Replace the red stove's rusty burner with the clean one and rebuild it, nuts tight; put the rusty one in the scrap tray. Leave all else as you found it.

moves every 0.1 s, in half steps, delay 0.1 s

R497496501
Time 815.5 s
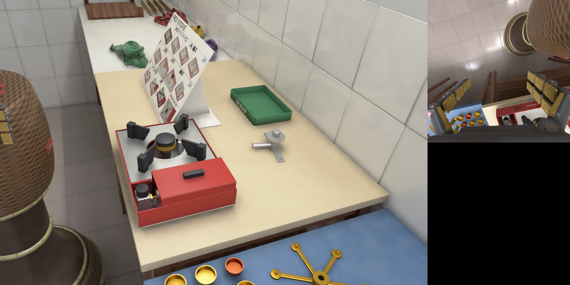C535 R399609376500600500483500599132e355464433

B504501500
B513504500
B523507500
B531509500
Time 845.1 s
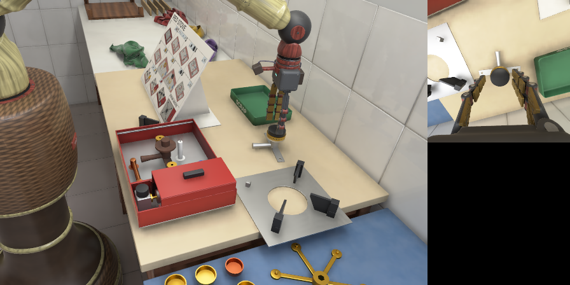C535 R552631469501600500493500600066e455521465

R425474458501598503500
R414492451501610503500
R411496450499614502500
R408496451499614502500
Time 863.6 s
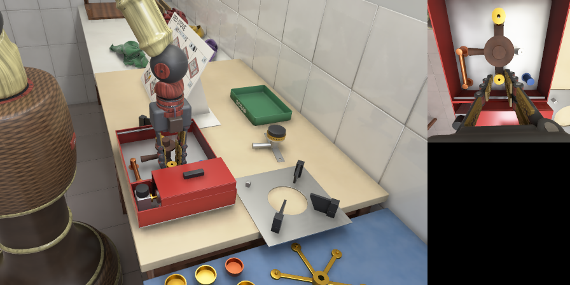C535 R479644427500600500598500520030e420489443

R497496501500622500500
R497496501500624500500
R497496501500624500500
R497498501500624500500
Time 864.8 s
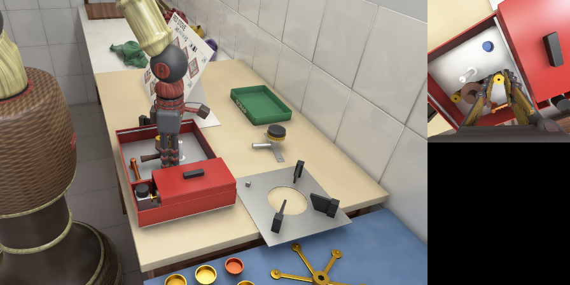C535 R479644428500600500497500400025e420489443

R498496499500476500500
R498496499500430500495
R498496499500394500500
R498496499500378500500
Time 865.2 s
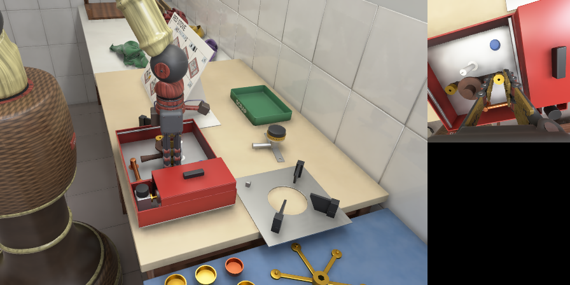C535 R479644428500600500538500408025e420489443

R498496499500376500500
R498496499500376500500
R497496501500376500500
R497496501500374500500
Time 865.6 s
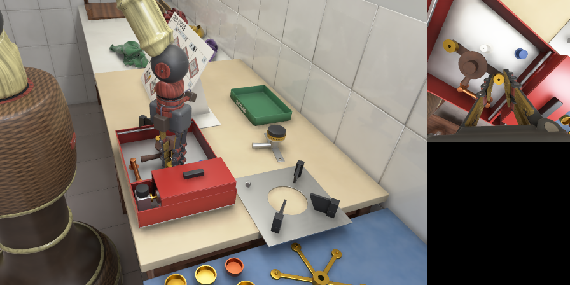C535 R479644427500600500596500472025e420489443

R497496501500374500500
R497496501500376500500
R497496501500378500500
R497496501500378500500
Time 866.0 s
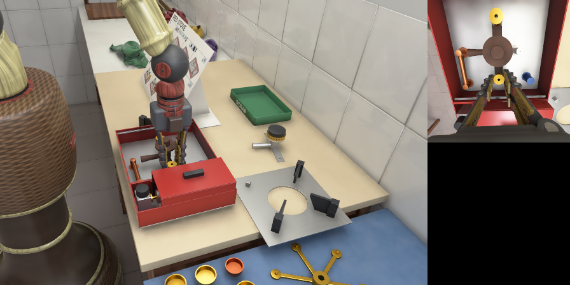C535 R479644427500600500582500557025e420489443

R497496501500376500500
R496496500500376500500
R496496500500376500500
R496496500502376501500
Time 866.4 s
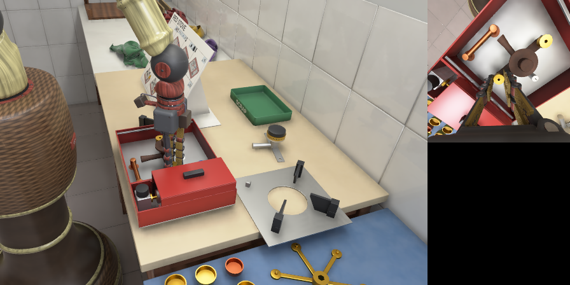C535 R479644427500600500507500600025e419489443

R496496500500376500500
R496496500500378500500
R496496500499378502500
R496496500499376502500
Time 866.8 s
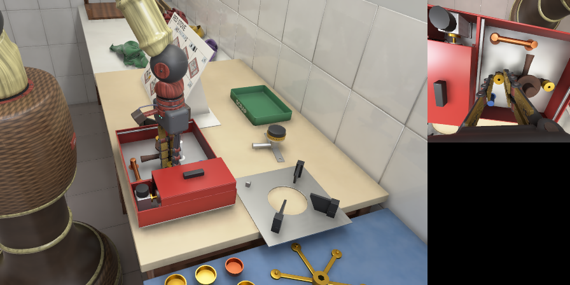C535 R480644428500600501427500568024e419489443

R496496500498376499500
R496496500500376500500
R496496500500376500500
R496496500500376500500
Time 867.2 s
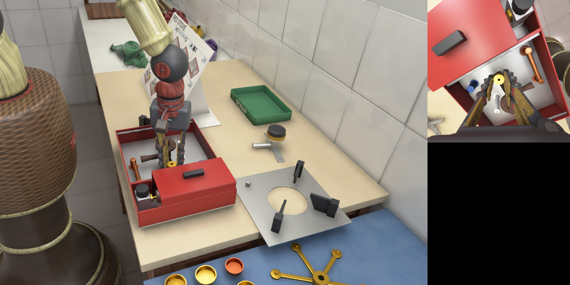C535 R479644428500600501400500497024e419489443

R496494500498376499500
R496494500498376499500
R496494498500398500500
R496494498500446500500
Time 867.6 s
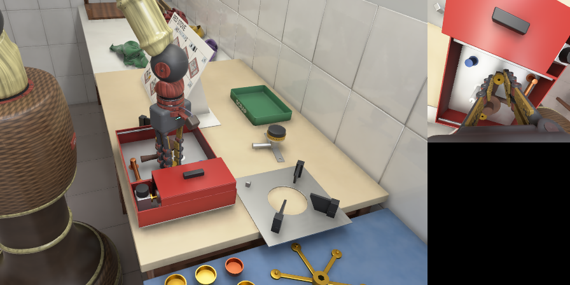C535 R479644428500600500445500417024e419489443

hold
hold
R497496501500500500500
hold
hold
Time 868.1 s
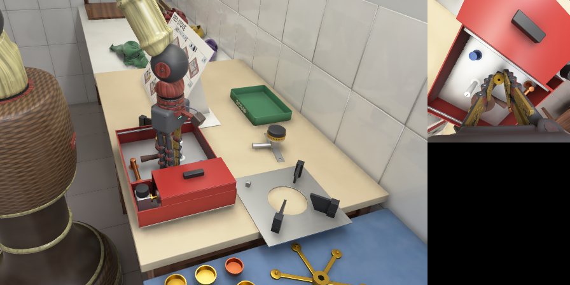C535 R479644428500600500451500413024e419489443

hold
R497496501500500500500
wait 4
R497496501500500500510
R496496498500500500506
hold
hold
hold
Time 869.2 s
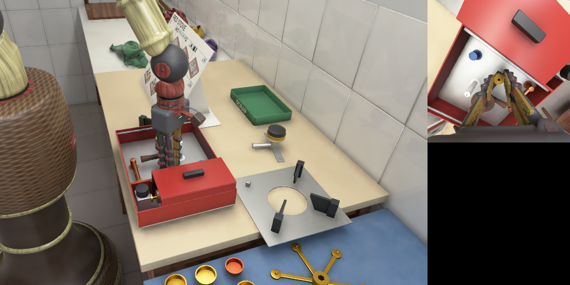C535 R479644427500600500451500413030e419489443

hold
R499496502498528499500
R499496502498574499500
R497496501500610500500
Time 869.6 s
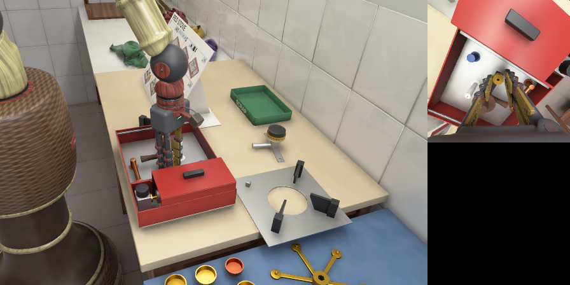C535 R479643427500600500432500427031e419489443

R497496501500622500500
R497496501500624500500
R499496502500624500500
R497498501500624500500
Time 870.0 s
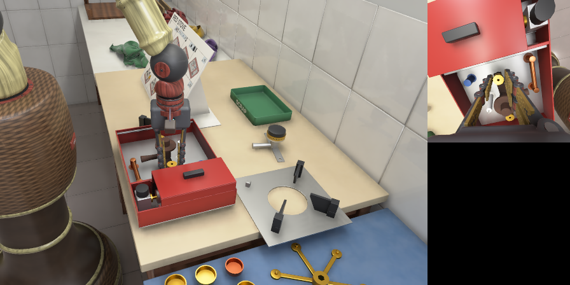C535 R479643427500600500400500507031e419489443

R497498501500624500500
R497496501500622500500
R499496502500622500500
R497496501500624500500
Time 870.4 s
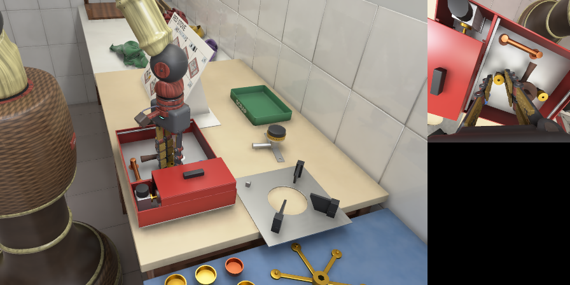C535 R479643427500600500442500582031e419489443

R497496501500624500500
R497496501500624500500
R497498501500624500500
R497498501500622500500
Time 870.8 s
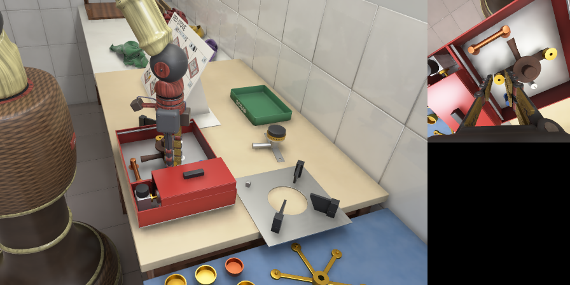C535 R479643427500600500528500596031e419489443

R499496502500622500500
R499496502500624500500
R497496501500624500500
R497496501500624500500
